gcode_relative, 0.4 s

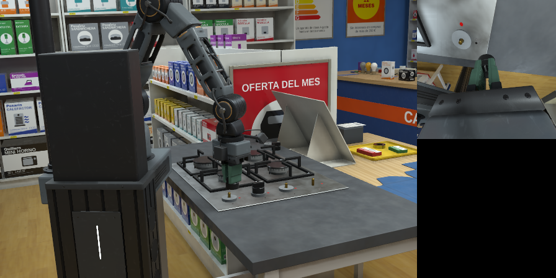R -66 -328 91, -1 0 -100, -67 -74 0, 11. Base. Camera -1248 -454 470, 96 15 -22, 14 -99 -5

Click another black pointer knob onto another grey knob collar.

G91 G1 X50.9 Y14.0 Z5.1 A0.3 B-0.1 C-16.7 S0.0
